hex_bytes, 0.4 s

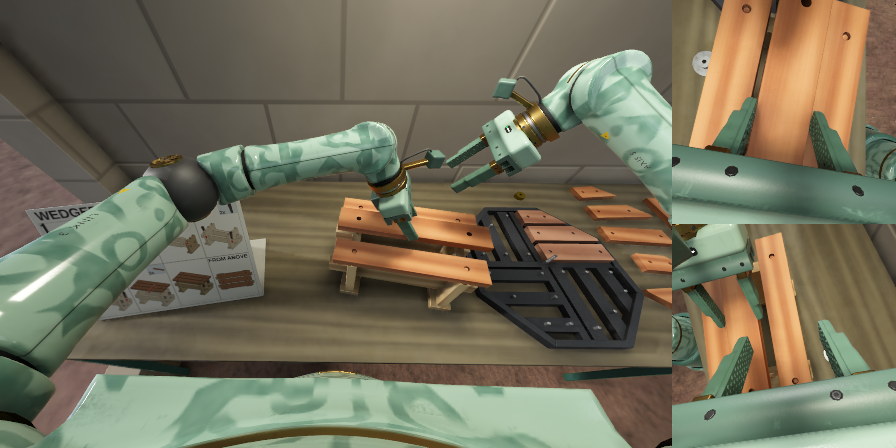R 247 307 365, -58 81 10, 18 1 98, 68. L 166 395 302, 52 85 -10, -18 -1 -98, 55. Base. Camera 617, 0 80 61, 100 0 0

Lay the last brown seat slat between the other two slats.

80080080080080080061D7E97FD834800800800977800800800
